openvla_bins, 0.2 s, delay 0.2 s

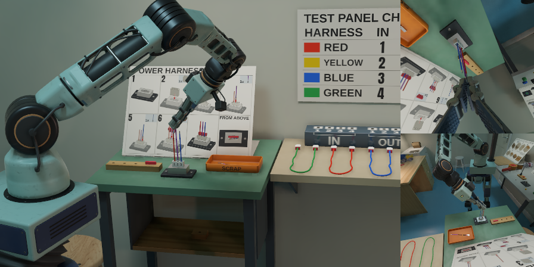R -69 -33 1923, -52 62 58, -56 27 -79, 2. Base. Camera 699, -5 -95 -30

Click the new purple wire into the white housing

128 131 129 128 128 128 0 128 128 128
